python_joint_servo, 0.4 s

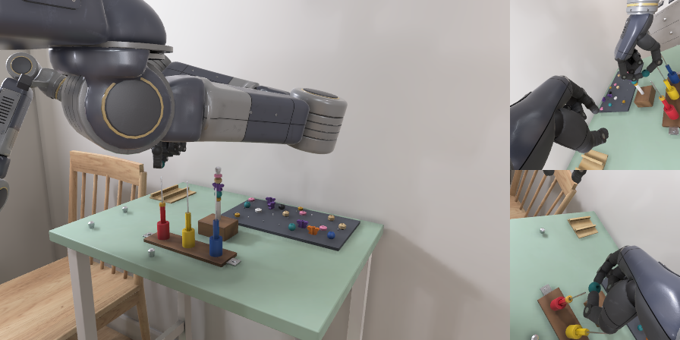R joints 24 84 -79 122 55 -86 66, 382 15 176, 2 2 -100, 87 50 3, 4, tips 18 33 106, 18 60 108, 7 45 62, -10 43 56, -22 42 50. L joints 57 40 -29 121 86 -98 -24, 399 185 242, 25 -36 -90, -51 74 -44, 14, tips 15 -27 125, 15 -68 126, 6 -44 74, -10 -40 66, -22 -39 60. Torso joints 531. Base. Camera -215 -558 391, 84 47 -26, 49 -87 2
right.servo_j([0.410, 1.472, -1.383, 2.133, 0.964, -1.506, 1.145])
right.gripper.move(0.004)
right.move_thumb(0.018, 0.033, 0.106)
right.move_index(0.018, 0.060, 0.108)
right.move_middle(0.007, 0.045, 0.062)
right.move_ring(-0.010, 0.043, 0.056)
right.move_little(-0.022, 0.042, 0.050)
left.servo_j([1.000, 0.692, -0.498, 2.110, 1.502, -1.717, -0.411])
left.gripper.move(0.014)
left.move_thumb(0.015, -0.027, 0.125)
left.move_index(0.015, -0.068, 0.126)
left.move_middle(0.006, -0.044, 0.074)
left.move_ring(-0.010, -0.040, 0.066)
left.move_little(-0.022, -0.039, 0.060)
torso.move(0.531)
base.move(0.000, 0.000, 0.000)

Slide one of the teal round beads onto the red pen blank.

right.servo_j([0.416, 1.451, -1.409, 2.135, 0.937, -1.492, 1.146])
right.gripper.move(0.000)
right.move_thumb(0.018, 0.037, 0.104)
right.move_index(0.019, 0.052, 0.104)
left.move_index(0.015, -0.067, 0.125)
left.move_middle(0.006, -0.043, 0.074)
left.move_little(-0.021, -0.039, 0.060)
